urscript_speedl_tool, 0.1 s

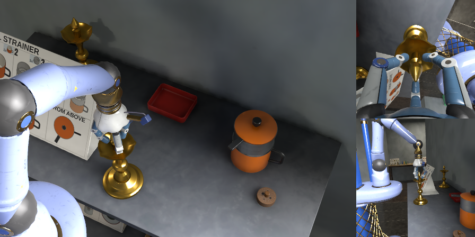R -173 1079 750, -1 100 0, -66 0 -76, 34, tips 0 -25 147, 21 12 146, -22 12 147. Base. Camera 1296, 0 79 61, 100 1 0

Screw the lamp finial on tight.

speedl(in_tool([0.000, 0.000, 0.000, 0.00, 0.00, 0.07]), a=5)
rq_move(199)
set_thumb([0.000, 0.026, 0.007])
set_index([-0.014, -0.007, 0.001])
set_middle([0.024, -0.010, 0.000])
set_base([0.000, 0.000, 0.00])
